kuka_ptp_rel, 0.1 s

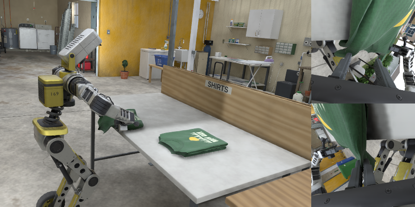R joints 90 98 -122 124 -39 48 -1, 271 -228 847, 8 85 -52, -16 -50 -85, 5. L joints 87 61 -121 125 -41 23 13, 300 64 838, -8 -85 -52, 7 -52 85, 50. Torso joints 345. Base. Camera -505 -1669 1465, 58 77 -27, 81 -58 8

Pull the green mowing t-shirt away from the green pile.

R: GRIP(27.8)
